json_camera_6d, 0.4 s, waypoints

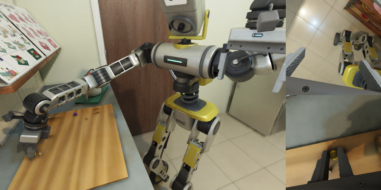R -416 215 536, -33 89 32, -29 -42 86, 18. L 261 -38 359, 3 90 44, -67 -31 67, 110. Base. Camera 441, -3 -90 -44
{"right": {"position": [-0.416, 0.215, 0.536], "rotation": [-0.895, -0.194, -0.401, -0.295, -0.416, 0.860], "gripper": 0.018}, "left": {"position": [0.261, -0.038, 0.359], "rotation": [-0.740, 0.315, -0.594, -0.672, -0.309, 0.673], "gripper": 0.110}, "base": [0.000, 0.000, 0.000]}

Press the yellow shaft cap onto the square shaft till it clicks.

{"right": {"position": [-0.412, 0.208, 0.538], "rotation": [-0.896, -0.194, -0.400, -0.295, -0.416, 0.860], "gripper": 0.000}, "left": {"position": [0.261, -0.038, 0.359], "rotation": [-0.740, 0.315, -0.594, -0.671, -0.310, 0.673], "gripper": 0.110}, "base": [0.000, 0.000, 0.000]}
